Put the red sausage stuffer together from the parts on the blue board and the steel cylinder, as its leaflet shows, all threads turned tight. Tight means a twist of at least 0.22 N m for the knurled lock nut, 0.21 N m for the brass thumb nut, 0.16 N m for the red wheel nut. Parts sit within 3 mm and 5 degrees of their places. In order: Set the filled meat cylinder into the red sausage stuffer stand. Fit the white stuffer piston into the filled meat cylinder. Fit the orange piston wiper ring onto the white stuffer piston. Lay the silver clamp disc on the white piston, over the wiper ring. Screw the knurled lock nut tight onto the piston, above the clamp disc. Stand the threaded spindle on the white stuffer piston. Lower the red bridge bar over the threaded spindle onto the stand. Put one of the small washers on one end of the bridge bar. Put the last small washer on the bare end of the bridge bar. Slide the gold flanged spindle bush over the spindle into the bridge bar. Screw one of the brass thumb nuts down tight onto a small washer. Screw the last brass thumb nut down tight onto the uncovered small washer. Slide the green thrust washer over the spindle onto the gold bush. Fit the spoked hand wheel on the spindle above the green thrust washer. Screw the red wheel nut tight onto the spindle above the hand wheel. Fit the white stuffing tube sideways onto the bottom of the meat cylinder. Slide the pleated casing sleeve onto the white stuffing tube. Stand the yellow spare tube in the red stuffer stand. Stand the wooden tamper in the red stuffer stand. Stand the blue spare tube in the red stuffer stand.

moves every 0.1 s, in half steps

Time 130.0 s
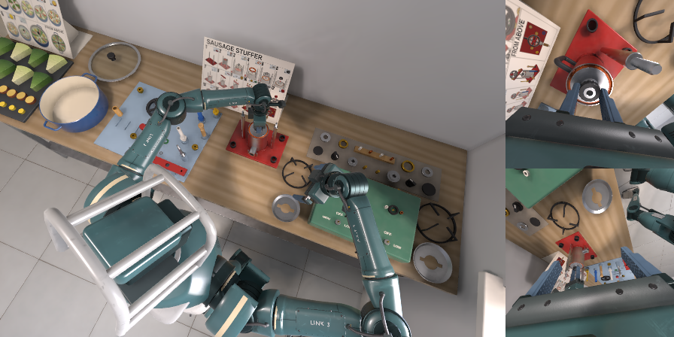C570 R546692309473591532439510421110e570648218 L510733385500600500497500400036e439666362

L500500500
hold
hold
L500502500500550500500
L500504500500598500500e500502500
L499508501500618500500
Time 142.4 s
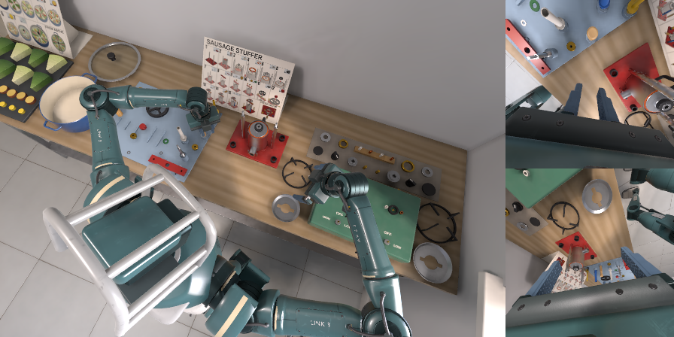C570 R546692309472591532439509421110e570648218 L456722370501600501593499536029e383664366

L393530473499496501500e399520461
L393530473e398520451
L396530473499498501500
L403526474499498501500
L418522479
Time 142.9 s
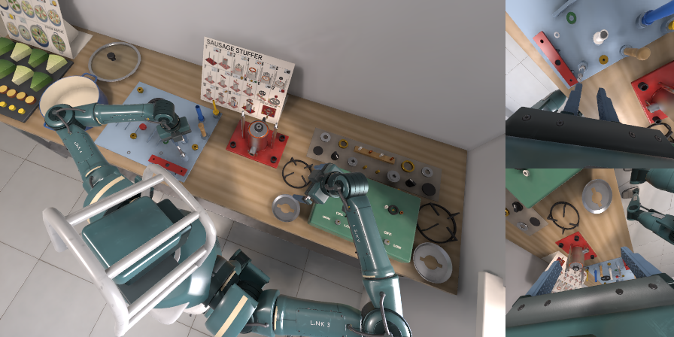C570 R546692309472591532439510421110e570648218 L429729363501600500592500538029e357670353

L452514488500498503500
L485504495
hold
hold
L500500500
hold
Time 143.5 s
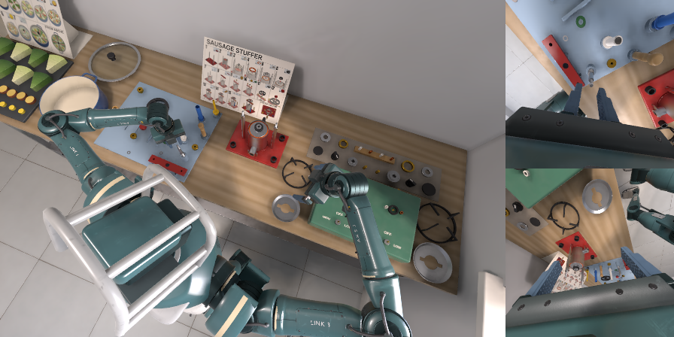C570 R546692309473591532439510421110e570648218 L425730362499600500592501539029e351672349

L501510501499500499500
L501528504
L501548504500500497500
L503562503500500497500
L501564501
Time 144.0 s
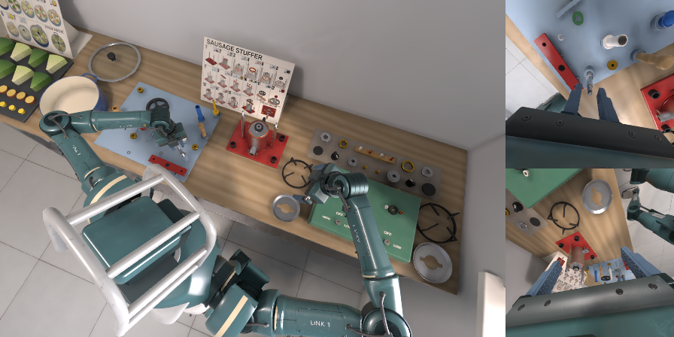C570 R546692309473591532439510421110e570648218 L425739363501600499592499539029e352673349

L501556501
L501542501
L500530500
L499518499
L500508500
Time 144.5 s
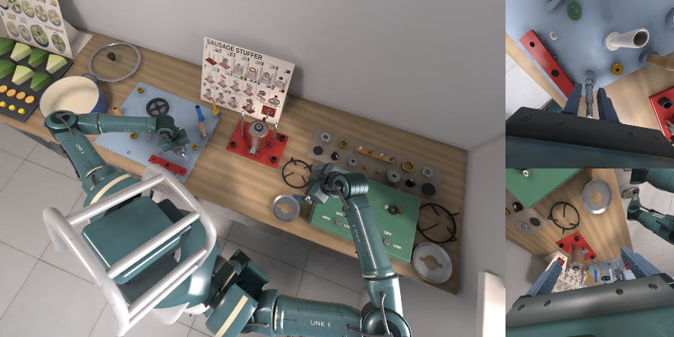C570 R546692309473591532439510421110e570648218 L425749363501600499592499539029e353675350

hold
hold
L500500500500500500471
hold
hold
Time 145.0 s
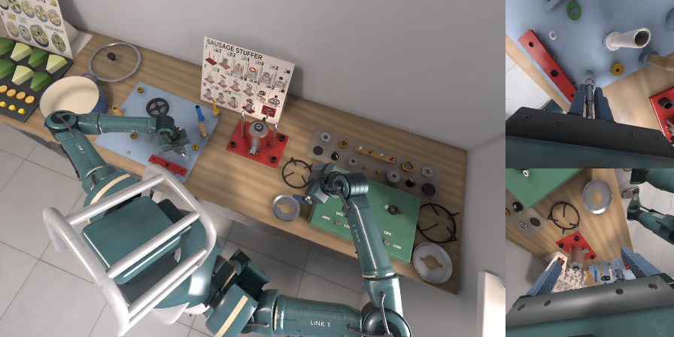C570 R546692309473591532439510421110e570648218 L425750363501600500592499539013e353675350

hold
hold
L500500500
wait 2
L500476500
L500448500
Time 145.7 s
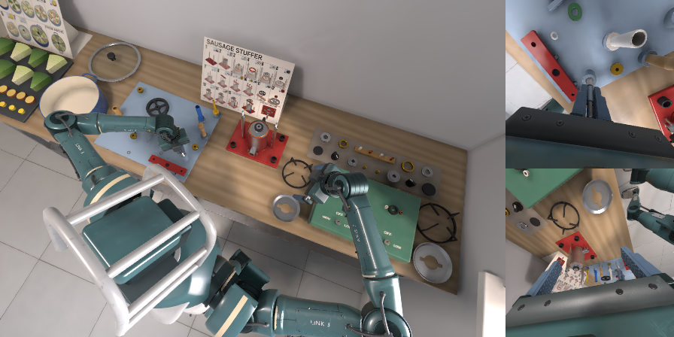C570 R546692310473591532439509421110e570648218 L425746363501600499592499539011e353675350

L506420500
L517408503
L546416514e539474532
L579436521e577464557
L597452526
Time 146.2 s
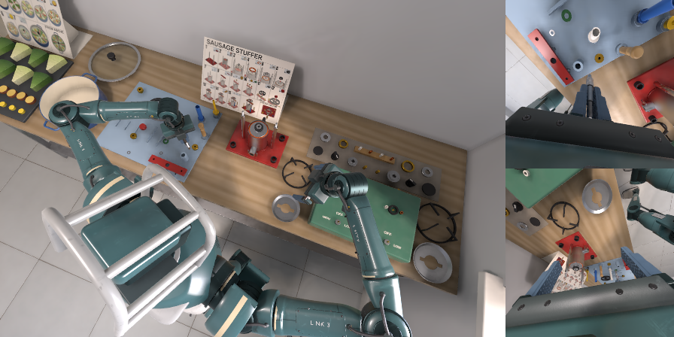C570 R546692309473591532439510421110e570648218 L434728365501600499592499539011e360669355

L603458526
L601462524
L604462525
L604464525
L604464525
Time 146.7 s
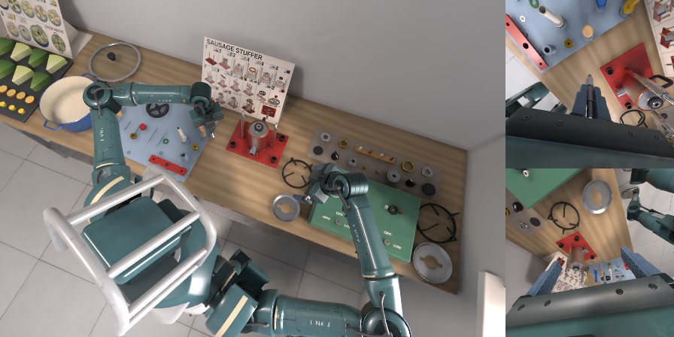C570 R546692310473591532439510421110e570648218 L465717373501600499592500539011e387662367

L603466526e603472512
L603466526
L603466526
L603466526
L604470527
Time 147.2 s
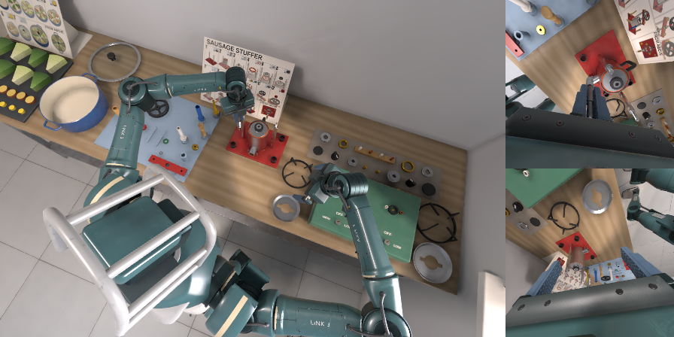C570 R546692310473591532439510421110e570648218 L490708379501600499592500539011e415657368

L601474527
L589490523
L570504518
L539508512
hold
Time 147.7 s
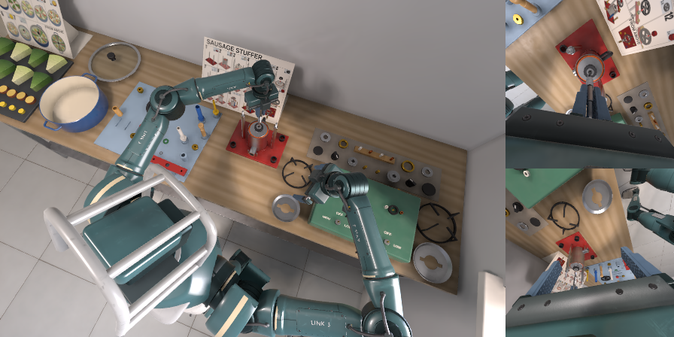C570 R546692309473591532439510421110e570648218 L510706384501600500592499539011e439657361

hold
L497500503
hold
L500502500
L500512500500500503500
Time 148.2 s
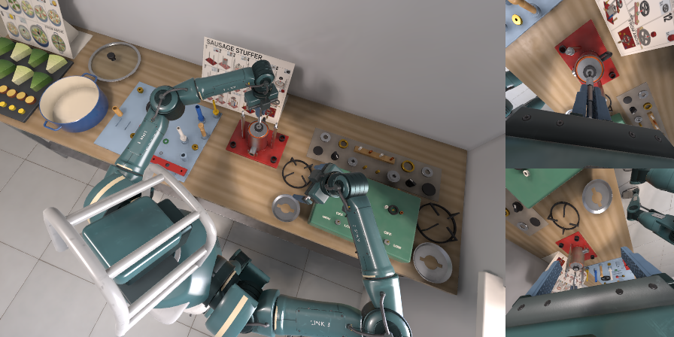C570 R546692310473591532439510421110e570648218 L510706385501600500592499539011e439657361

L500520500
L501522501
L500516503
L497510503
L499506501
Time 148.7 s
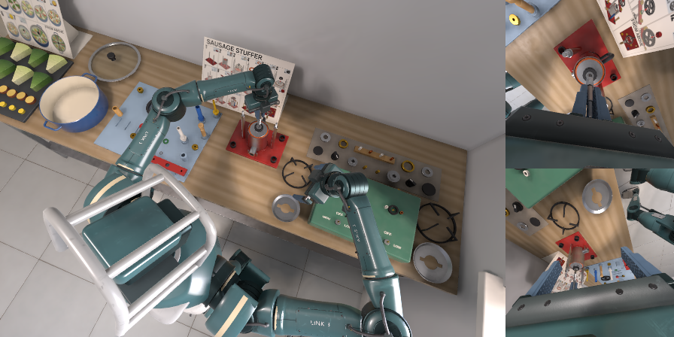C570 R546692309473591532439510421110e570648218 L510711385500600500592500539011e439660361

L500506503
L499504504
L500506503
L499510501
L500512500
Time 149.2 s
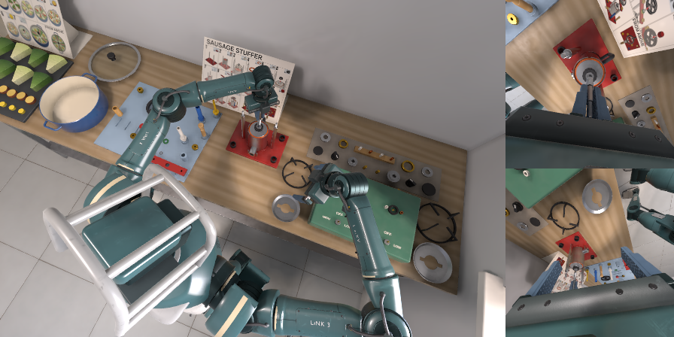C570 R546692310473591532439510421110e570648218 L510713385500600500592500539011e439660361

L500506500
hold
hold
hold
L500510500
L500520500
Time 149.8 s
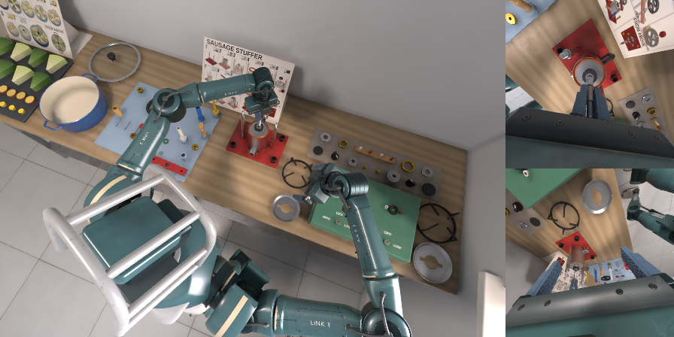C570 R546692309473591532439510421110e570648218 L510715385500600500592500539011e439661361

L500522500
L500518500
L500510500
hold
hold
L500504500500500500515
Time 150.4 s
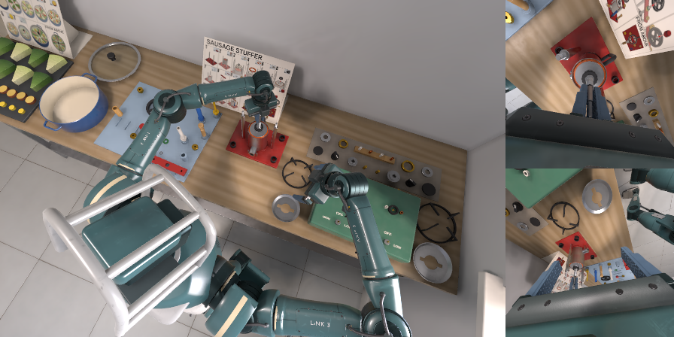C570 R546692309473591532439510421110e570648218 L510718385500600500592500539011e439663362

hold
hold
hold
L500488500
L500472500
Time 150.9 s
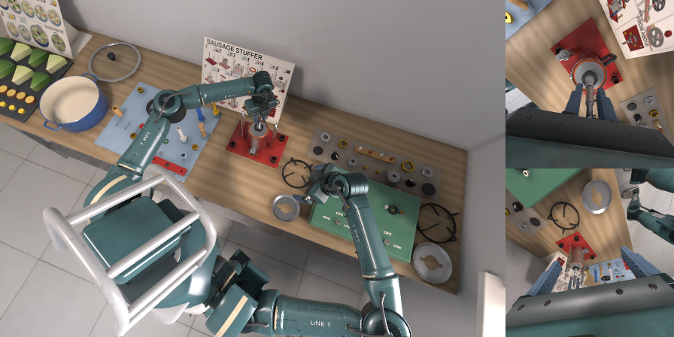C570 R546692309473591532439510421110e570648218 L510718385500600500592500539026e439663362

L500452500
L501434499
L500422500
L500422500
L500442500
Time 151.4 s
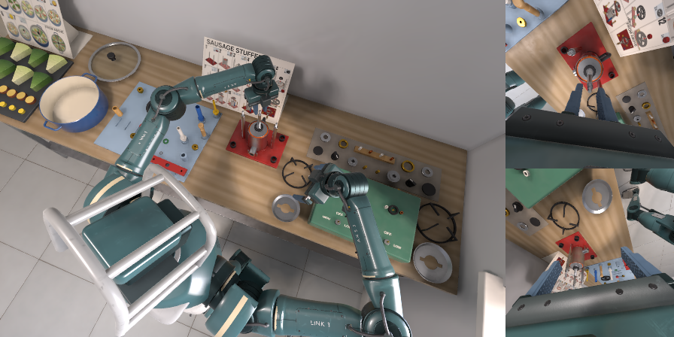C570 R546692309473591532439510421110e570648218 L510703385500600500592500539026e440655359

L501472499
hold
L499500501
hold
L486494497500496500500
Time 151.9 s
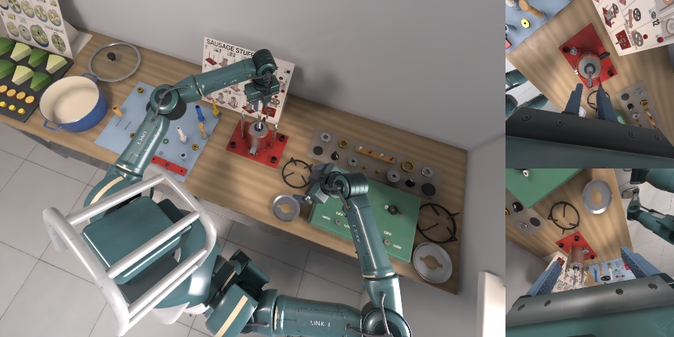C570 R546692309473591532439510421110e570648218 L510697385500600500592500539026e441653358

L462480489500492500500
L435488482501486501500
L414516474501482501500e393494533
L404542473500480500522e383506532
L403554471499480499500
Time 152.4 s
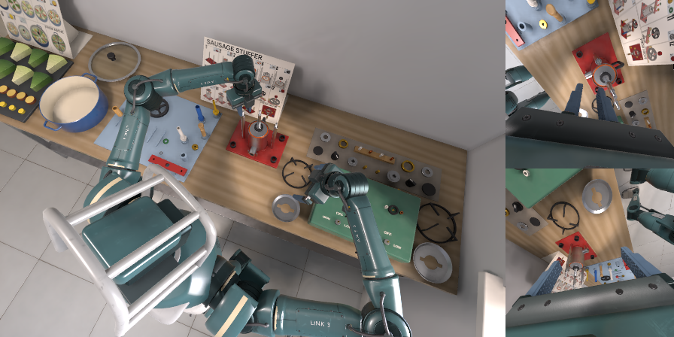C570 R546692309473591532439510421110e570648218 L495697381500600501587500549026e419652366

L406560471499480501500
L406562471499480501500
L407562473499480501500
L407562473499480501500
L409562471500482500500
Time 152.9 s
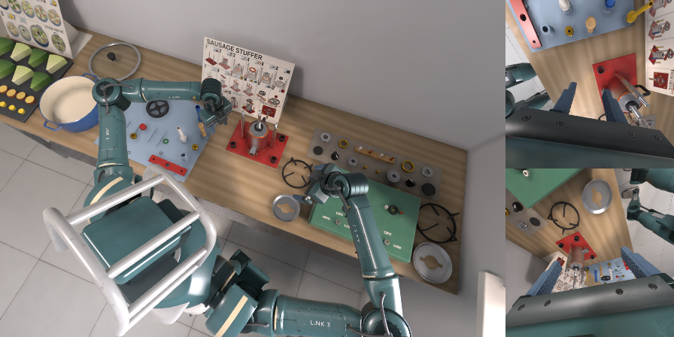C570 R546692309472591532439510421110e570648218 L468715373500600501576500565048e393659368

L409562471500482500500
L407562473499480501500e411528477
L407560473499480501500e413528470
L409560471500480500500e410528462
L409560471500482500500
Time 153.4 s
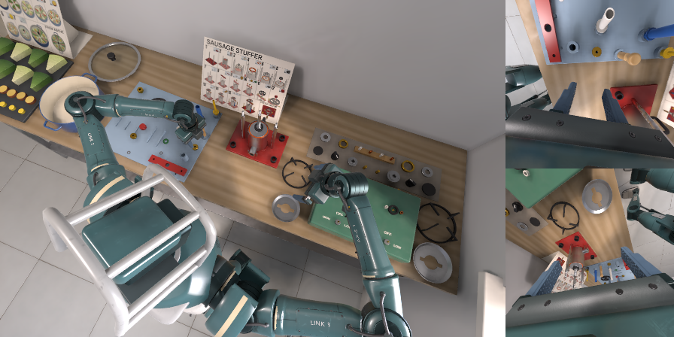C570 R546692309473591532439510421110e570648218 L446730366500600501564500577048e369667361

L407560473499482501500
L407562473499480501500
L409562471500480500500
L409560471500480500500
L414556474500482500500
